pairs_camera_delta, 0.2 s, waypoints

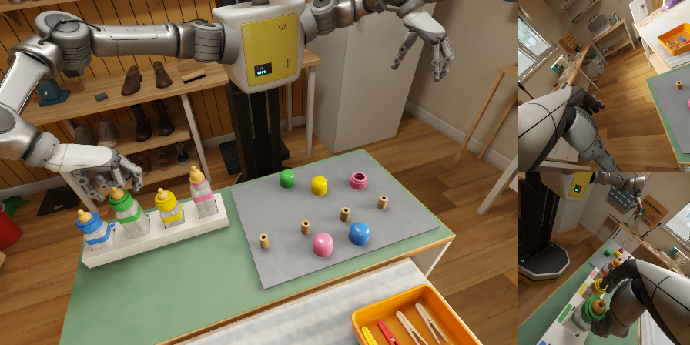R -318 38 590, 10 74 67, 93 -31 21, 58, tips 12 13 134, 26 88 136, 7 88 136, -11 44 66. L 439 -286 735, 10 74 66, -66 -45 60, 104, tips 9 10 133, 25 -112 135, 7 -113 135, -11 -113 131. Base. Camera 1413, -9 -74 -66

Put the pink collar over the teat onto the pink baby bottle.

R: position x=+22 y=-29 z=-20 rotation rx=-1.6 ry=-13.0 rz=-11.7 grip=-1 thumb thumb_x=+0 thumb_y=+0 thumb_z=+0 index index_x=+0 index_y=+0 index_z=+0 middle middle_x=-1 middle_y=+0 middle_z=-1 ring ring_x=+0 ring_y=+0 ring_z=+5 | L: position x=+0 y=+0 z=+0 rotation rx=+0.0 ry=-0.1 rz=+0.1 | base forward=+0 left=+0 turn_left=+0.0
